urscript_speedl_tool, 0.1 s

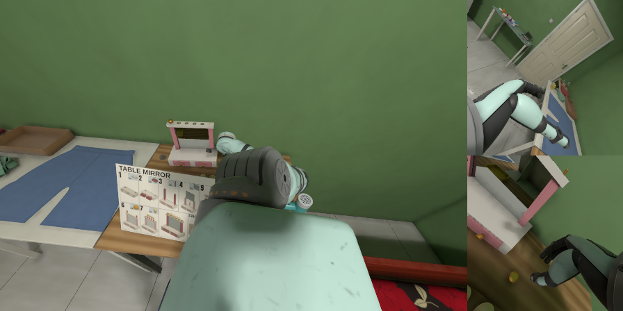R -14 588 581, 0 100 0, 9 0 100, 30, tips 13 18 105, 18 61 105, 3 61 105. L -405 358 -122, -32 -1 95, 91 -29 31, 81, tips 13 10 103, 18 -89 104, 3 -89 105. Base. Head -80 45. Camera 721, 3 71 71, 100 -5 0

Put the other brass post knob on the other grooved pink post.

speedl(in_tool([-0.001, 0.000, 0.059, 0.00, 0.00, 0.00]), a=5) # right
rq_move(157) # right
set_thumb([0.000, 0.000, 0.000]) # right
set_index([0.000, 0.000, 0.000]) # right
set_middle([-0.001, 0.009, 0.000]) # right
speedl(in_tool([0.000, 0.000, 0.000, 0.00, 0.00, 0.00]), a=5) # left
rq_move(0) # left
set_thumb([0.000, 0.000, 0.000]) # left
set_index([0.000, 0.000, 0.000]) # left
set_middle([0.000, 0.000, 0.000]) # left
set_base([0.000, 0.000, 0.00])
set_head([0.00, 0.00])
